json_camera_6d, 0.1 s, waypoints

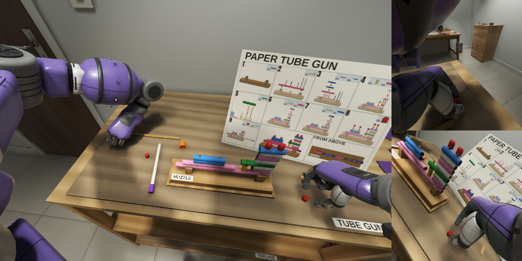R 291 157 381, 0 70 72, -23 -70 68, 15, tips 15 26 125, 15 68 125, 6 43 74, -10 40 66. L -285 26 544, -52 49 70, 26 -69 67, 13, tips 15 -27 124, 15 -66 125, 7 -44 75, -10 -40 66. Base. Head 28 46. Camera 434, 0 -69 -72
{"right": {"position": [0.291, 0.157, 0.381], "rotation": [-0.974, 0.160, -0.159, -0.226, -0.700, 0.678], "gripper": 0.015, "thumb": [0.015, 0.026, 0.125], "index": [0.015, 0.068, 0.125], "middle": [0.006, 0.043, 0.074], "ring": [-0.010, 0.040, 0.066]}, "left": {"position": [-0.285, 0.026, 0.544], "rotation": [-0.816, -0.529, -0.234, 0.255, -0.693, 0.674], "gripper": 0.013, "thumb": [0.015, -0.027, 0.124], "index": [0.015, -0.066, 0.125], "middle": [0.007, -0.044, 0.075], "ring": [-0.010, -0.040, 0.066]}, "base": [0.000, 0.000, 0.000], "head": [0.490, 0.803]}

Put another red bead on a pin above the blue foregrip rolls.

{"right": {"position": [0.291, 0.158, 0.381], "rotation": [-0.975, 0.159, -0.155, -0.222, -0.700, 0.679], "gripper": 0.015, "thumb": [0.015, 0.026, 0.125], "index": [0.015, 0.068, 0.125], "middle": [0.006, 0.043, 0.074], "ring": [-0.010, 0.040, 0.065]}, "left": {"position": [-0.285, 0.027, 0.545], "rotation": [-0.825, -0.515, -0.233, 0.246, -0.697, 0.673], "gripper": 0.007, "thumb": [0.015, -0.032, 0.124], "index": [0.015, -0.063, 0.125], "middle": [0.007, -0.044, 0.074], "ring": [-0.010, -0.040, 0.066]}, "base": [0.000, 0.000, 0.000], "head": [0.487, 0.803]}
